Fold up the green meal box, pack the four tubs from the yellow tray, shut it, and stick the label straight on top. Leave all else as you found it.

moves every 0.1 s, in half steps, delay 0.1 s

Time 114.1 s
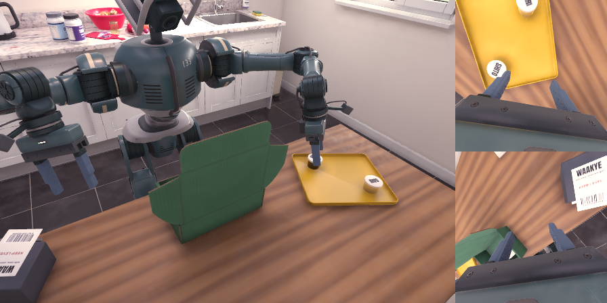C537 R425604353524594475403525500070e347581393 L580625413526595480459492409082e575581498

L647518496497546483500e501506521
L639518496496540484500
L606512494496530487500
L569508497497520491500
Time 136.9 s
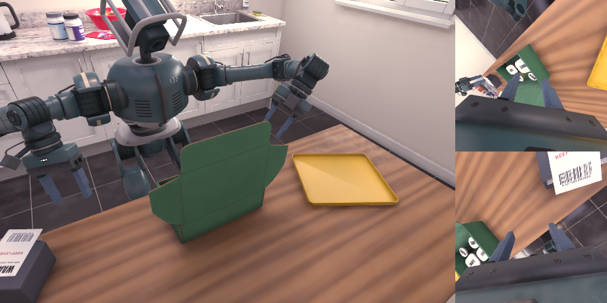C537 R411626366524594475403525500070e333601405 L538609423449580469584539462045e559593509

R500500500
hold
hold
E498499
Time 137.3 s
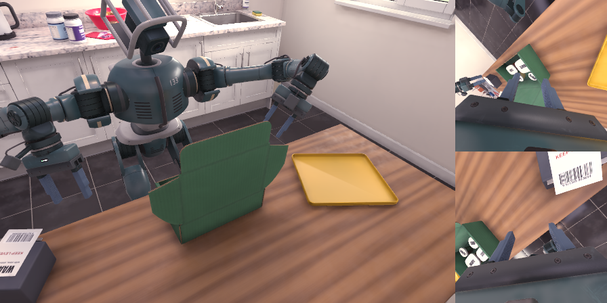C537 R411626366524594475403525500070e333603405 L538609423449580469584539462045e559593509

E481493
E452483
E422472
E405466
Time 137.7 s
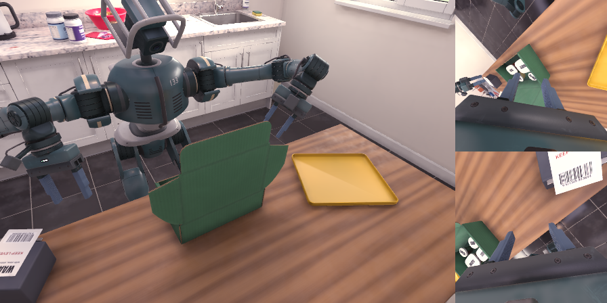C537 R411626366524594475403525500070e333603405 L538609423449580469584539462045e559594509

E410467
E435477
hold
hold
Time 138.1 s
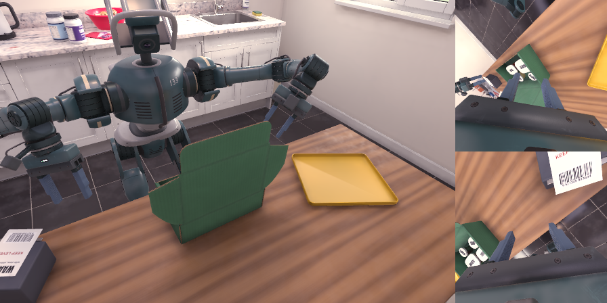C537 R411626366524594475403525500070e333603405 L538609423449580469584539462045e559594509

hold
hold
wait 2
R514498503504508499500 L498496499503494509500
R532498506511518499500 L494488498509488524500
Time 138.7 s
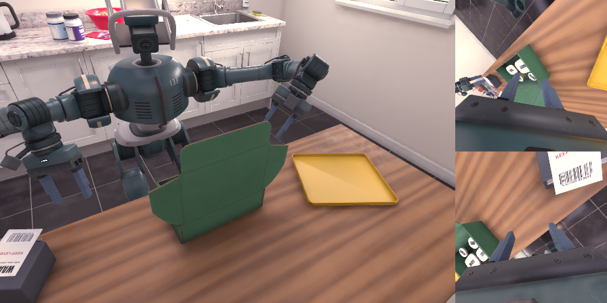C537 R411626366524594475403525500070e333603405 L538609423449580469584539462045e559594509

R558496511522532499500 L489478496515478543500
R577496515530544498500 L483470494523468558500
R591494518535554497500 L482464492526462568500
R597494520535556497500 L482462490526460572500
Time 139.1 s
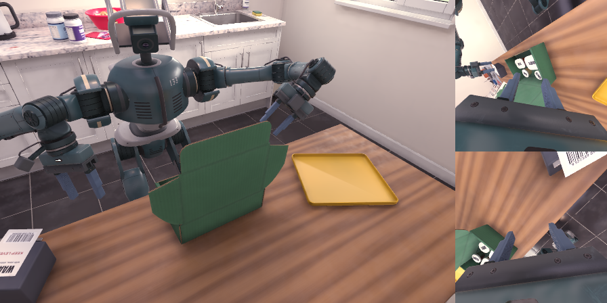C537 R421625368521596483406524523070e344599397 L536605423433567468574564479045e559596508

R599494521535558497500 L485460489528460575500
R599494521537556498500e590476471 L485460489528460575500
R600496521535556497500 L487458487529460575500
R599500521533552496500 L491460484531460572500
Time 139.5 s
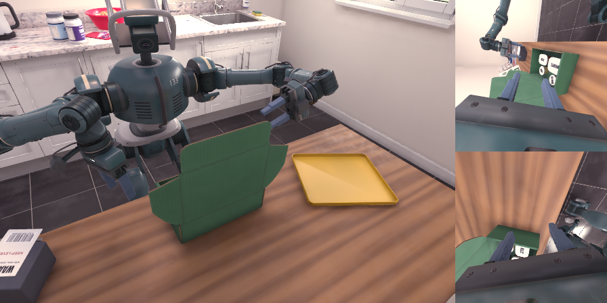C537 R442624372518598500424514564070e363595389 L533597420417533456532594510045e561601514

R588518519527542496500 L496464475542466565500
R573536516518530498500 L499466466552474558500
R547548510509516499500 L501470454563486551500e496470469
R526546505 L502472444571494547500
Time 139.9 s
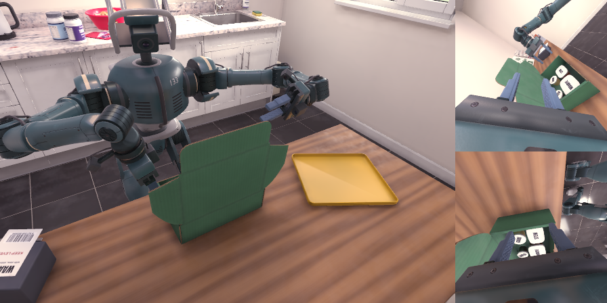C537 R460627376522597513447501585070e378595386 L531589416420509441481590540045e561604519

R510534501 L502474437576498545500
R504520501 L504478432576500543500
R500508500 L507482422574500542500
L507488416569500538500
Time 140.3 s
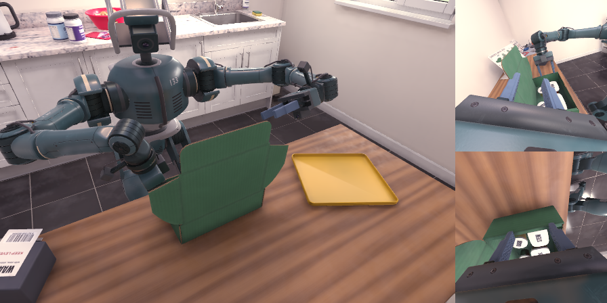C537 R463634377522597513449500586070e380598385 L532584403418512444456548576045e558595504

L506496426554498529500
L505498447535498520500
L503500472518498510500
hold
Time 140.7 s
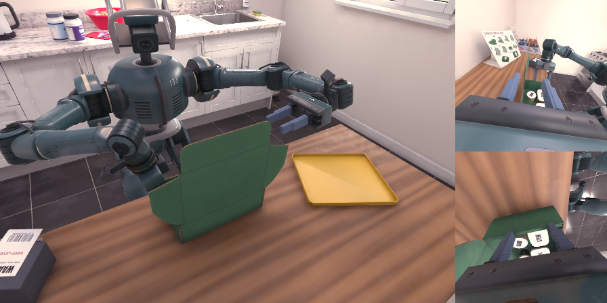C537 R463634377522596514449500586070e380598385 L533582389415514449450505586045e549591483

hold
hold
hold
hold
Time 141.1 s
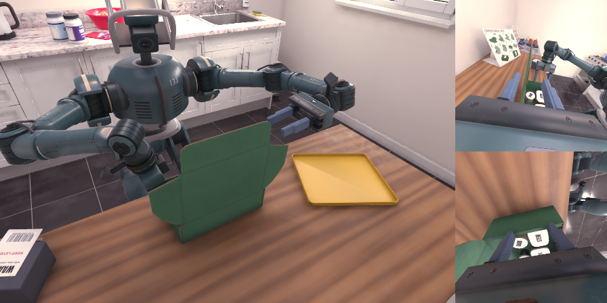C537 R463634377522596514449499586070e380598385 L533582388415514449449502586045e548591481

L503500499
hold
L501502498
hold
hold
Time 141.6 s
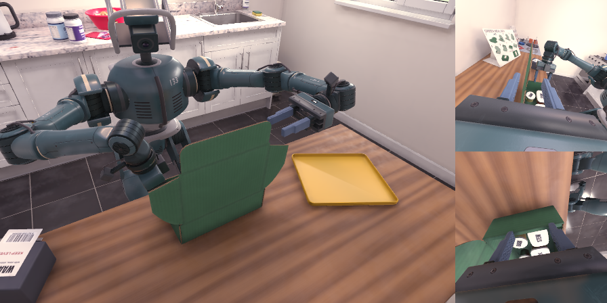C537 R463634377522596514449499586070e380598385 L534582387415514449449502586045e548591481

R500510500 L492500491501500503496
R500512500 L484500484
L473500474502500501496
L467500472502498501500
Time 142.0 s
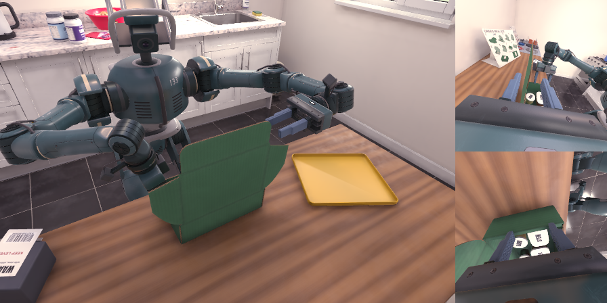C537 R464634377523596514449500586070e380598385 L532582385415514449449501586037e547591479

R498512499 L470502477502498501496
L479502487
L490500492500500500496
hold
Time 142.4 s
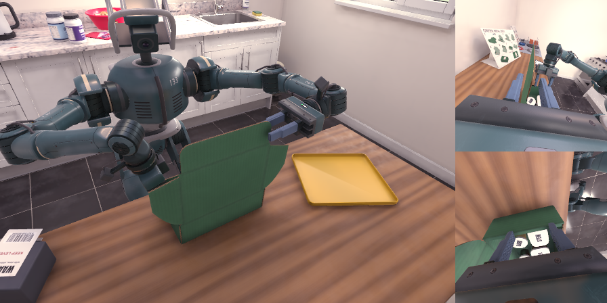C537 R463634377523596514449500586070e380598385 L526583381415514449448500586029e546591477

L501500498500500500496
hold
L501500498500500500496
hold
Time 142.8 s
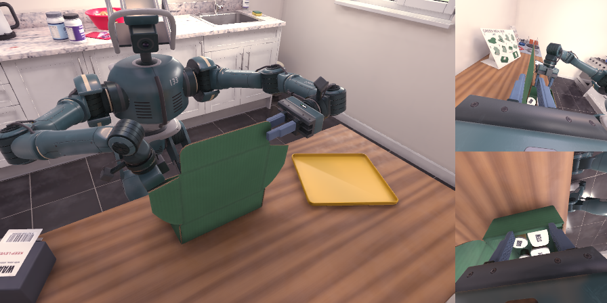C537 R463634377523596514449500586070e380598385 L526582381415514449448500586021e546591477

L500502500500500500496
hold
L503502499500500500496
L501500498
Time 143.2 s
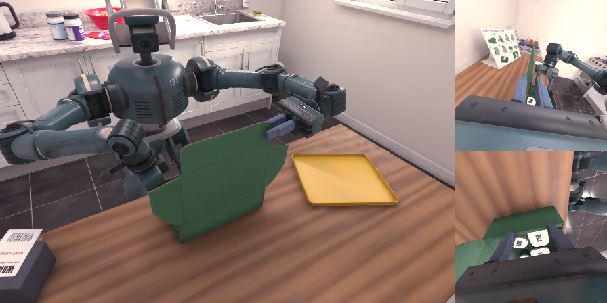C537 R463634377523596514449500586070e380598385 L526582381415514449448500586013e546591477

L501500498500500500497
hold
L500500500500500500497
hold
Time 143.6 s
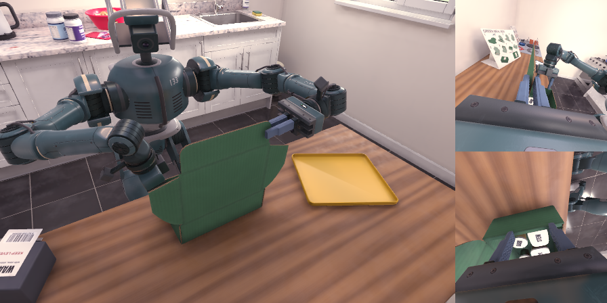C537 R463634377523596514449500586070e380598385 L526582381415514449448500586005e546591477

L501500498502500501497
hold
hold
L500500500498502499506
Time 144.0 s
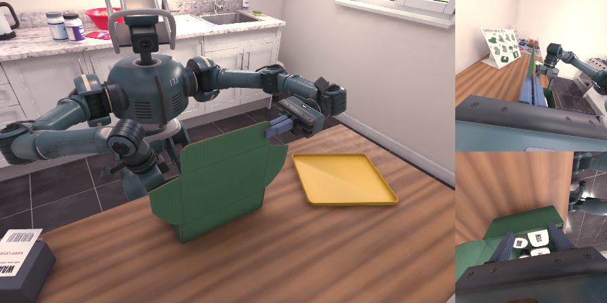C537 R463634377523596514449500586070e380598385 L526582381415514449448500585002e546591477

L497502503491502495500
L496502507480502489500
L492504512465500480500
L491506514453500471500
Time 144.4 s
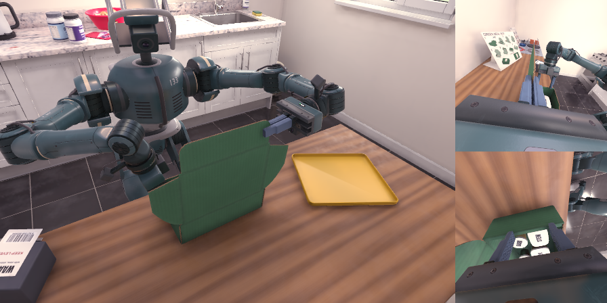C537 R463634377523596514449500586070e380598385 L525582382416514448449510585002e547591479

L490510516444502466500e526510542
L490514516438502464500
L490518516436500464506
L491522514436500464500
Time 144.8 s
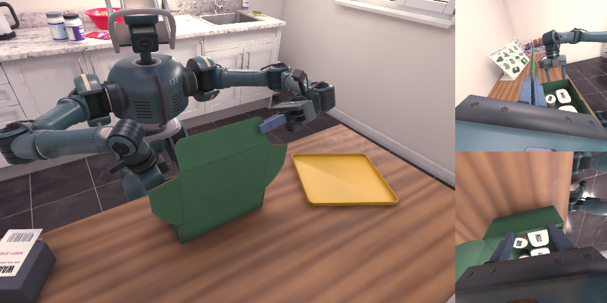C537 R463634377523596514450500586070e380598385 L523583386419511443457554572003e552593487

L494526511438500464500
L495528509439500462500
L496528507439500462506
L496528505439500462500
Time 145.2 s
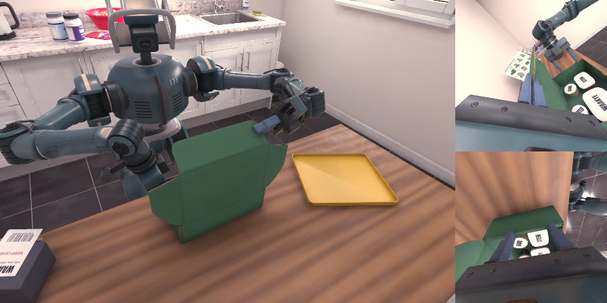C537 R463634377523596514450500586070e380598385 L521587389422506438476589540003e556600494

L497530501438500464500
L501530498438502464500
L501530496439502462500e499540497
L502530494440500465500e497536495
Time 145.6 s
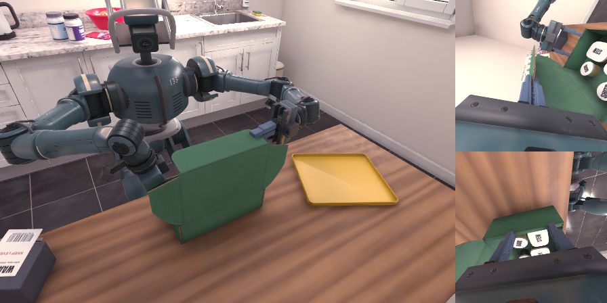C537 R463634377523596514450500586070e380598385 L521592390422499437501600497002e558609496

L503528492440500465500
L506528489440500465500
L506526487440500465500
L507524485445500469500
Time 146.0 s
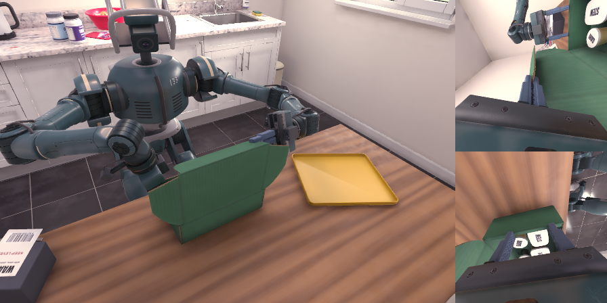C537 R463634377523596514450500586070e380598385 L522596389421493439526586456002e557617494

L506518487458500475500
L503514491473500485500
L501508496495500496500
L497500501516500510500
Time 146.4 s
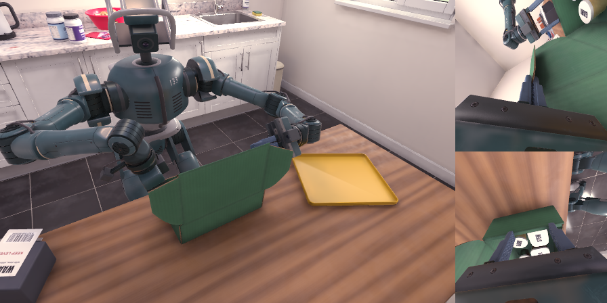C537 R463634377523596514450500586070e380598385 L523599387420489441538567436002e555622491

L496494505541502522500
L494488506559502532506
L494482506568502538500
L496480507573500541500
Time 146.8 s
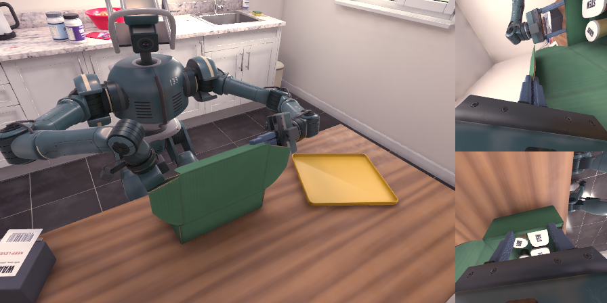C537 R463634377523596514450500586070e380598385 L522596388422494438524588460002e556619494

L497480503571500541500
L497480501566500537500
Re498506499 L500486500551500530500e501460503
L501492498535500520523
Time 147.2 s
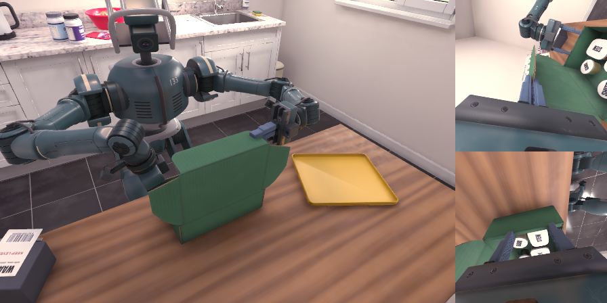C537 R463634377523596514450500586070e380598385 L521591390422501437497600505002e558610496

L501498496518500510500
hold
hold
hold
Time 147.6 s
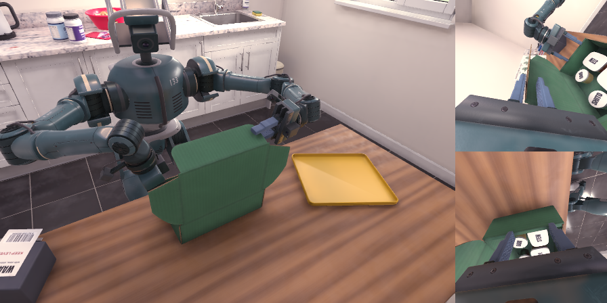C537 R463634377523596514450500586070e380598385 L521590389422502437490598516025e558606496

hold
hold
hold
L515500507499502497500
L528502516497502495506
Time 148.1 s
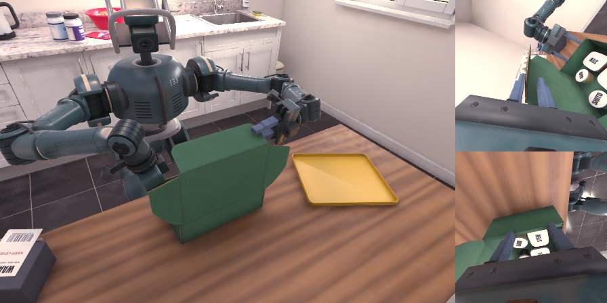C537 R463634377523596514450500586070e380598385 L521590389422502437490598516025e558606496

L544502527488506485500
R498510499498500499496 L544506532480512472505
R495500496 L541508529470518456500
R487484487501500498496 L530508523463522447500
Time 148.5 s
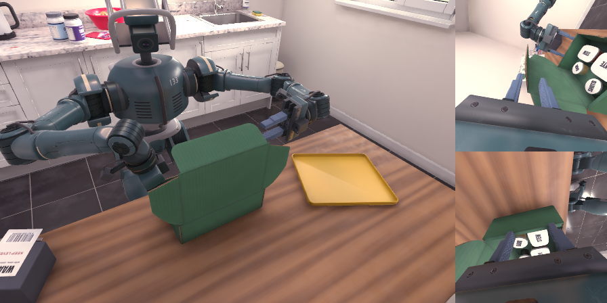C537 R463634377523596514450500586067e380598385 L529591394420506440502600508034e558606498

R472460471505498491500 L526510522457526441500
R457442458511498480496 L524510523457526439505
R448442442516500472500 L526510522457526439500
R447450432520500465496 L526512517457526439500
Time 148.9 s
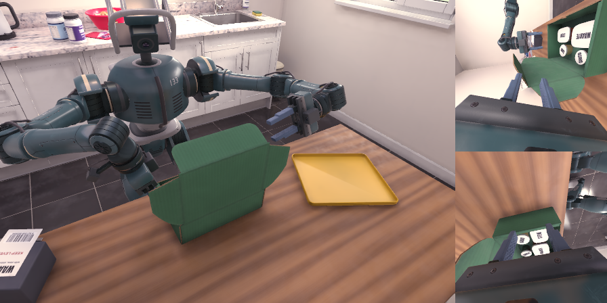C537 R458627372529594518449499586059e375598386 L535593399417525450540589478039e557603494

R469456422521498463500 L528522510459530440500
R497462421520498467496 L527528503460532442504e487474477
R529470425517500474500 L528538491465534446500
R548476432513500481496 L527544482469534449500
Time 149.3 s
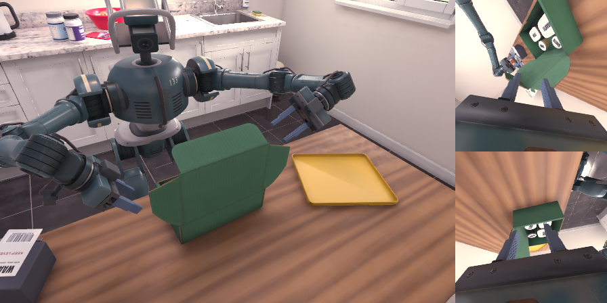C537 R452618357551581531449500586051e372600386 L540597402423546456563555445043e554598490

R552484446509500486500 L525550475470536452500
R542488457508500490500 L527554471470538450500
R525492475 L523546474475532456500
R512496489501502498500 L517532482481524468503
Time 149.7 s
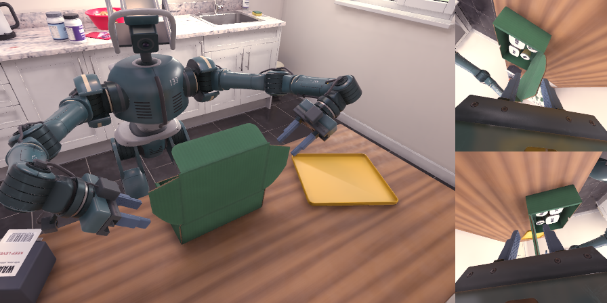C537 R461614345559571537448498586047e391597385 L546607397432563463559518421043e549595480

L510518491489512482500
R500500500500500500497 L504508495
R500500500500500500497 L501502498499502497500
hold
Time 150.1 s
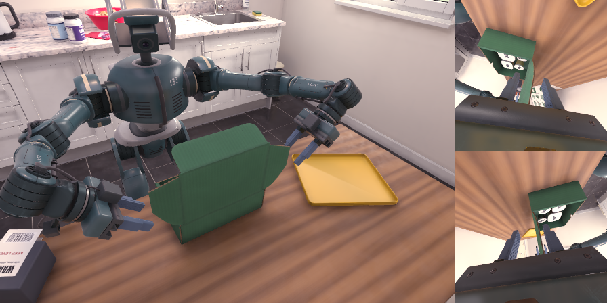C537 R462613343560571537449498586047e395596386 L548611395439571464552501414046e546594476

L500500500500500500500
hold
L500500500
hold
hold
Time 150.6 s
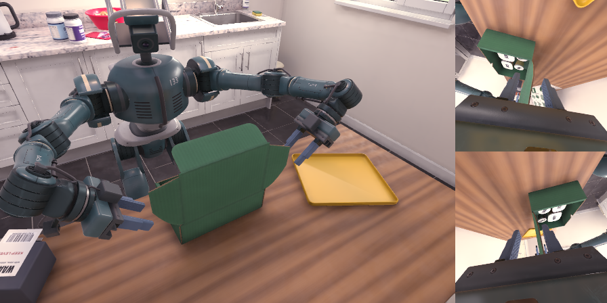C537 R462613343560571537449498586044e395596386 L548611395439571465551501414046e546594476

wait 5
R506500506498508499500 L484500490498504499496
R513500517498516499496 L469500479496508499500
R522500529497526497500 L450500468497510497496
R532500536497530497500e429512497 L444500466497508497496
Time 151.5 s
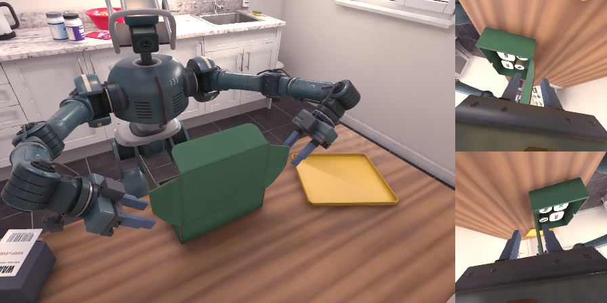C537 R464613345562571533454499589044e389598385 L545611393438571465549500413042e545594475

R538500536499522497496 L452500473
R541498529501514498500 L468500483500502500496
R535500516500506500496
R525502508 L495500496499500502496
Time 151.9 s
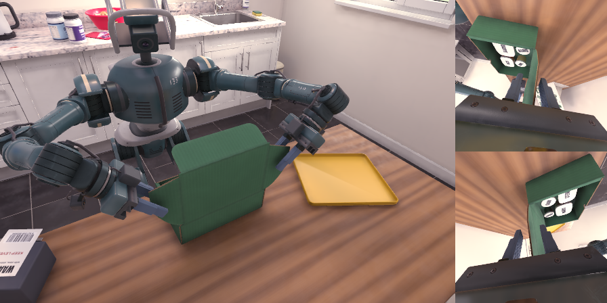C537 R471613352568570522469501595036e380600385 L536611387438571467545498411034e542594471

R511500504500500500496 L500500500
R504500501 L500500500500500500496
R500500500500500500496
L500500500500500500496
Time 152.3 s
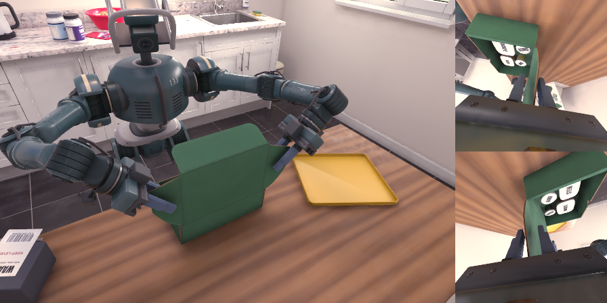C537 R474613353568571521469501595028e381599385 L535611387437571467545499411026e542594471

R500500500500500500496
L500500500500500500496
R500500500500500500496
L500500500500500500496
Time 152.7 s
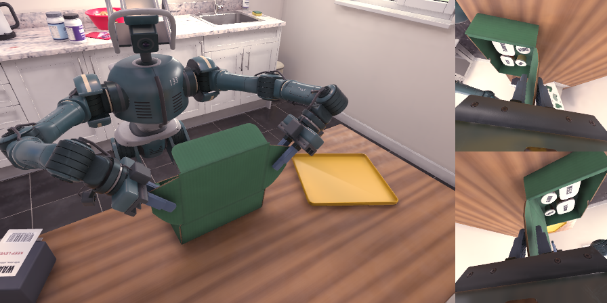C537 R474613353568570521469501595020e382599385 L535611387437571467545499411018e542594471

R500500500500500500496
L500500500500500500496
R500500500500500500497 L500500500
L500500500500500500497
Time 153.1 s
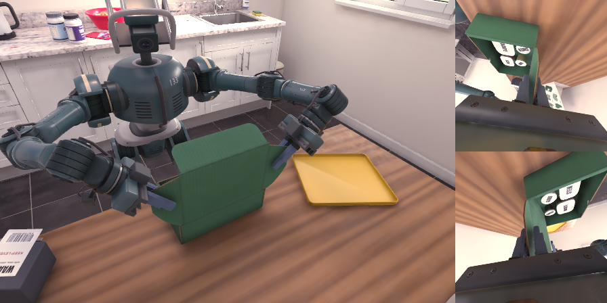C537 R474613353568570521469501595012e382599385 L535611387437571467545499411009e542594471

R500500500500500500497
L500500500500500500497
R501500498498500499497
hold
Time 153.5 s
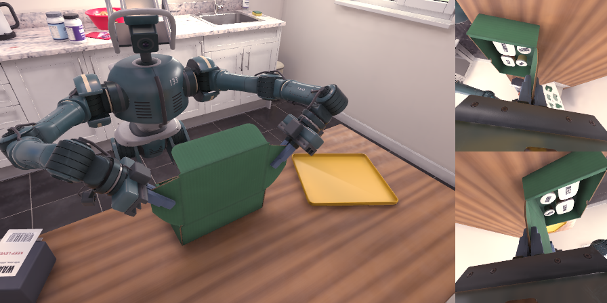C537 R474613353568570521469501595003e382599385 L535611387437571467545499411003e542594471

R501500498498500499500 L500500500500500500506
R500500500498500499506 L500500500500498500500
L500500500500492500500
L499502502500484500500
